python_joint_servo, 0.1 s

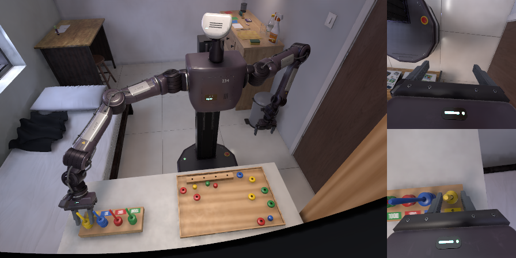R joints 97 65 -117 48 -45 21 -94, 604 -638 837, 50 -2 -87, -4 -100 0, 45. L joints 63 118 -143 130 -14 -26 74, 53 379 644, 0 0 -100, 0 100 0, 110. Torso joints 632. Base. Camera 976 -221 1697, -70 8 -71, 12 99 -1
right.servo_j([1.689, 1.142, -2.040, 0.829, -0.784, 0.368, -1.645])
right.gripper.move(0.045)
left.servo_j([1.099, 2.051, -2.501, 2.264, -0.239, -0.462, 1.290])
left.gripper.move(0.110)
torso.move(0.632)
base.move(0.000, 0.000, 0.000)

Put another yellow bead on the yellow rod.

right.servo_j([1.687, 1.139, -2.040, 0.826, -0.783, 0.370, -1.645])
left.servo_j([1.100, 2.051, -2.500, 2.264, -0.239, -0.462, 1.291])
